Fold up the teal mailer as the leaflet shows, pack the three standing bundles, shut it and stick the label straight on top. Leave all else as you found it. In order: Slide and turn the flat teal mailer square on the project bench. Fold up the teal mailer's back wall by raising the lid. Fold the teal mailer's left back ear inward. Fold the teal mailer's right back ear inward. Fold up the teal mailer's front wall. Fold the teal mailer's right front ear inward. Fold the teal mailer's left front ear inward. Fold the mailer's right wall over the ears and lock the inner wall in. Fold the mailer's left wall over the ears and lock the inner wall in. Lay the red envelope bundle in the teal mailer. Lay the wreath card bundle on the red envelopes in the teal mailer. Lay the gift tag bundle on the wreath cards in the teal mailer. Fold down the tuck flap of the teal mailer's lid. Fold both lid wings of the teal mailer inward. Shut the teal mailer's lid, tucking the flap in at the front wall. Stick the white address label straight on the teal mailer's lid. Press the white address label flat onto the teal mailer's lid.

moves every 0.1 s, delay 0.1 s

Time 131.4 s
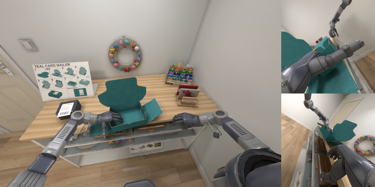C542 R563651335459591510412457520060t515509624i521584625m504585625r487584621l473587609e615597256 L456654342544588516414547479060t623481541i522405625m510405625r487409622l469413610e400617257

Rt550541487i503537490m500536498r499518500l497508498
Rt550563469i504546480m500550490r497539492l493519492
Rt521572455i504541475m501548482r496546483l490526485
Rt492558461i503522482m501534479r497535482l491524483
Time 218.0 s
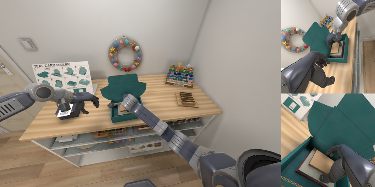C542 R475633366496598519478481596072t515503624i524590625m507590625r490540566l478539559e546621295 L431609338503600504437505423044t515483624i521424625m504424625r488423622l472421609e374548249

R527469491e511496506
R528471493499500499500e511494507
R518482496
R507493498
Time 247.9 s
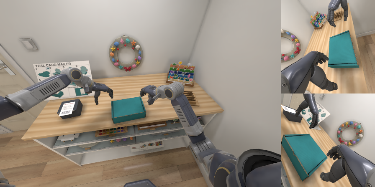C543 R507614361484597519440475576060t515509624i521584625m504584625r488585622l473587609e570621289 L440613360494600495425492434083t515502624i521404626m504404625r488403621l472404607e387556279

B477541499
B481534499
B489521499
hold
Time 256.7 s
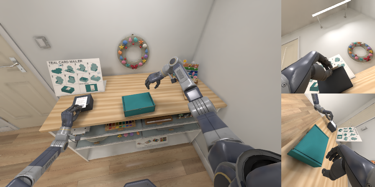C542 R521616395493597524401496490036t515521624i521572625m504572625r488573622l473575609e567585317 L393633359515522596506597476000t514460624i524447626m506445625r490460565l479461559e390612237

L503480487t502484493m499508496r500500497
L506472484501500500500t503483494i498508497m500508497r500500497l501500498e493493480
L510468486502500500500t502485494l500500498e494492481
L524475493r500500497l500500498
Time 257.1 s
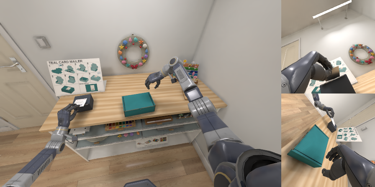C542 R521615395493597524401496490036t515521624i521572625m504572625r488573622l473575609e567585318 L395623355515521597506597477000t515458624i523448625m507447625r490460561l479461556e388610231

L540486500501501500500r500500497l500500498
L548493504502501500500l500499498
L551496505502501501500
L552498505502501501500r500499498l500499498
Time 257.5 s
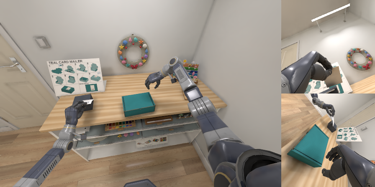C542 R521616395493597524401496490036t515521624i521572625m504572625r488573622l473575609e567585318 L412618355516519597506598479000t515458624i523448625m507447625r491460559l479460553e392614227

L551498506e523520510
L550498506501500500500e523518512
L551499505501501500500m499507496r499499499l500499499
L551499505502501500500
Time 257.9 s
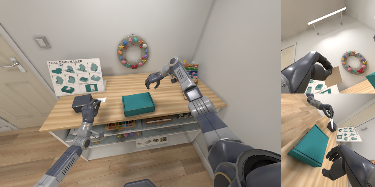C542 R521616395493597524401496490036t515521624i521572625m504572625r488573622l473575609e567585318 L434617358516518597505598481000t515458624i523448625m507447625r491459557l479459552e402623230

L550498506
L550499506501500501500r500498499
L550499505501501501500
L550499505502501500500e525508519
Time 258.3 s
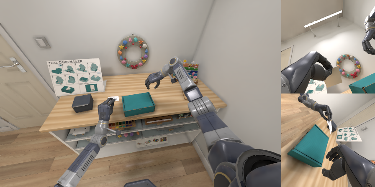C542 R521616395493597524401496490036t515521624i521572625m504572625r488573622l473575609e567585318 L457617361517516597504598483000t515458624i523448625m507447625r490458556l478458551e416631236

L550498505e521505523
L550498505e517502526
L551498505501501500500e515498530
L551499505502501501500e514495534
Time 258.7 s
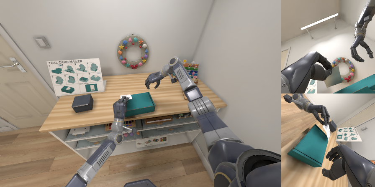C542 R521616395493597524401496490036t515521624i521572625m504572625r488573622l473575609e567585318 L479617364517515597504599484000t515458624i523448625m507447625r490457556l478458551e426633244

L550499505e516493536
L542503507500501500500e516492533
L530508510498501499500e514492528
L516507507
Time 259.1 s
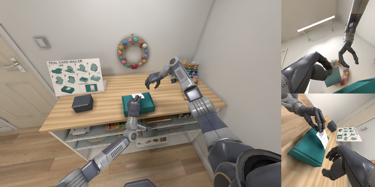C542 R521616395493597524401496490036t515521624i521572625m504572625r488573622l473575609e567585318 L498618368518514597504599485000t515458624i523448625m507447625r490457556l478458551e433631259

L505502502499500500500
L500499499
hold
R498499498
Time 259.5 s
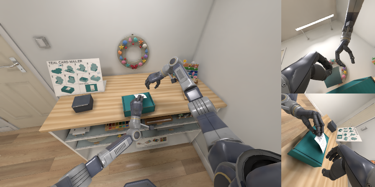C542 R521616395493597524401496490036t515521624i521572625m504572625r488573622l473575609e567585318 L501619369518516597504599483000t515458624i523448625m507447625r490457556l478458551e435630263

R483502495 L500503498501500496500t503485494m498508496
R464505491 L500506498502500492500
R453506489 L499506498501500494500
R452506490 L499505499
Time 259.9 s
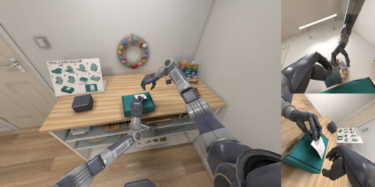C542 R511617393493597524401496490036t515521624i521572625m504572625r488573622l473575609e564587317 L501621369519513597511598485000t515458624i523448625m505447625r490457556l478458551e436629264

R462509490500499500500 L499505498
R475515491e491506499 L500506498499500499500
R488518494 L501507497498500499500
R497517495 L501506497498500500500
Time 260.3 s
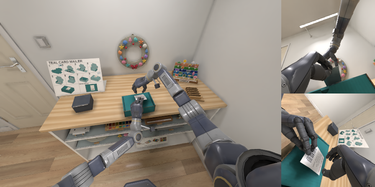C542 R496624390494597523401496489036t515521624i521572625m504572625r488573622l473575609e558591317 L501624369519514597513598483000t514458624i523448625m505447625r490457556l478458551e437630264

R500514496 L500504498498500500500
R500510498
R500509498
R500509498
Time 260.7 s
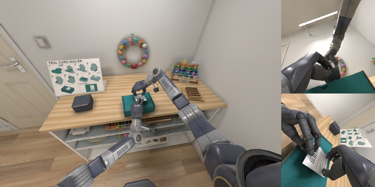C542 R496629389493597523401496489036t515521624i521572625m504572625r488573622l473575609e558594316 L501626368519516597513597481000t514458624i523448625m505447625r490457556l478458551e437630263

R500508499
R500508498
R500509498
L500499499t502485494m500507496
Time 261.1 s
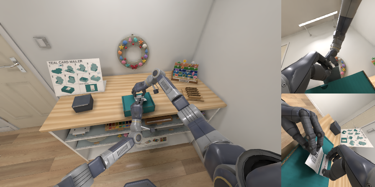C542 R496631389493597524401496489036t514521624i521572625m504572625r488573622l473575609e557595316 L501626369519516597513597481000t515458624i523448626m505448625r490457556l478458551e437630264

hold
hold
L500498500t501491497i499505498m500504498
Rt502500500 L500497500t500498500i500501500m500501500
Lt500501500i500499500m500499500
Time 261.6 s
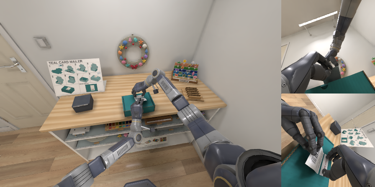C542 R496631389494597524401496489036t514521624i521572625m504572625r488573622l473575609e557595316 L501625369519516597513597481000t514458624i523447626m506448625r490457556l478458551e437630264

Rt503500501 Lt500502500i500497500m500497500
Lt500503500i500496500m500496500
Lt501506500i500492500m500493500r500501501l500501501
L499500500t501511500i500491500m500491500r500501502l500501504
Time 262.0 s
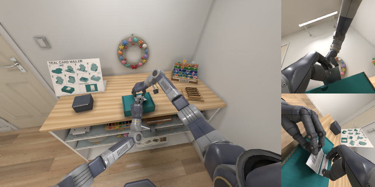C542 R496631389494597524401496489036t514521624i521572625m504572625r488573622l473575609e557595316 L501625369519516597513597482001t514461624i523445626m506445625r490457556l478458551e437630264

Lt502512500r500502506l500501503
Rt504500500 L500500500t502511500r500501504l501502505
L500499498t502507500r500503504l500500503
L501499497r500502503l500499503
